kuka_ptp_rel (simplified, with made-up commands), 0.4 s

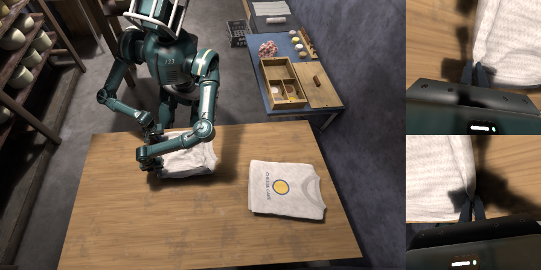R joints 53 15 -81 104 -120 89 53, 328 36 20, -7 14 -99, 51 -84 -16, 7. L joints 76 24 -98 77 -100 82 -94, 499 136 21, -7 11 -99, -51 85 13, 9. Torso joints 406. Base. Camera 758 556 1060, -46 -25 -85, -43 90 -3

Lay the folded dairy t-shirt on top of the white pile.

R: PTP_REL {A1 1.29, A2 -0.45, A3 1.09, A4 2.05, A5 1.42, A6 2.21, A7 1.81}
R: GRIP(4.1)
L: PTP_REL {A1 1.58, A2 1.48, A3 0.58, A4 2.77, A5 0.74, A6 1.64, A7 0.88}
L: GRIP(6.8)
